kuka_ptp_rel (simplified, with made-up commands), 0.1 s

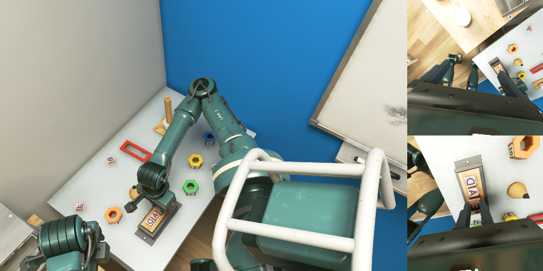R joints 60 78 -74 139 -103 85 10, 288 -275 89, -1 1 -100, 77 -63 -1, 21. L joints 112 3 -89 81 -69 95 -101, 411 -66 304, 0 0 -100, 0 -100 0, 110. Torso joints 367. Base. Camera 221 101 1018, -9 -56 -82, -99 11 4

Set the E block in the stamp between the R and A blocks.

R: PTP_REL {A1 -0.46, A2 -0.11, A3 -0.31, A4 -0.17, A5 -0.65, A6 -0.43, A7 0.01}
R: GRIP(16.1)
